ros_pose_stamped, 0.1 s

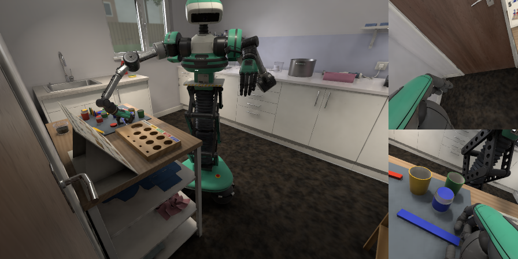R 358 -464 858, -17 -18 -97, -72 69 0, 16, tips 17 25 106, 17 69 108, 6 43 75, -10 41 66, -21 39 60. L 420 267 1128, 0 0 -100, -100 0 0, 96, tips 15 12 123, 21 -106 124, 4 -106 125, -13 -107 122, -28 -104 102. Base. Camera 1271 239 1347, -86 -22 -46, -23 97 -3
right_pose: {position: {x: 0.3576, y: -0.4636, z: 0.8580}, orientation: {x: 0.389, y: -0.913, z: 0.048, w: 0.115}}
right_gripper: {position: 0.0161}
right_thumb: {thumb_x: 0.0172, thumb_y: 0.0251, thumb_z: 0.1062}
right_index: {index_x: 0.0173, index_y: 0.0688, index_z: 0.1076}
right_middle: {middle_x: 0.0062, middle_y: 0.0435, middle_z: 0.0745}
right_ring: {ring_x: -0.0098, ring_y: 0.0406, ring_z: 0.0659}
right_little: {little_x: -0.0214, little_y: 0.0394, little_z: 0.0597}
left_pose: {position: {x: 0.4198, y: 0.2668, z: 1.1280}, orientation: {x: 0.707, y: -0.707, z: 0.001, w: 0.002}}
left_gripper: {position: 0.0960}
left_thumb: {thumb_x: 0.0150, thumb_y: 0.0120, thumb_z: 0.1231}
left_index: {index_x: 0.0211, index_y: -0.1057, index_z: 0.1242}
left_middle: {middle_x: 0.0040, middle_y: -0.1062, middle_z: 0.1253}
left_ring: {ring_x: -0.0126, ring_y: -0.1069, ring_z: 0.1215}
left_little: {little_x: -0.0282, little_y: -0.1044, little_z: 0.1022}
base: {forward: 0.0000, left: 0.0000, turn_left: 0.000}

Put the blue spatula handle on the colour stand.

right_pose: {position: {x: 0.3579, y: -0.4637, z: 0.8542}, orientation: {x: 0.389, y: -0.913, z: 0.049, w: 0.114}}
right_gripper: {position: 0.0162}
right_thumb: {thumb_x: 0.0173, thumb_y: 0.0250, thumb_z: 0.1063}
right_index: {index_x: 0.0170, index_y: 0.0682, index_z: 0.1076}
right_middle: {middle_x: 0.0062, middle_y: 0.0435, middle_z: 0.0746}
right_ring: {ring_x: -0.0098, ring_y: 0.0409, ring_z: 0.0660}
right_little: {little_x: -0.0215, little_y: 0.0396, little_z: 0.0598}
left_pose: {position: {x: 0.4197, y: 0.2669, z: 1.1281}, orientation: {x: 0.707, y: -0.707, z: 0.001, w: 0.002}}
base: {forward: 0.0001, left: -0.0001, turn_left: 0.000}
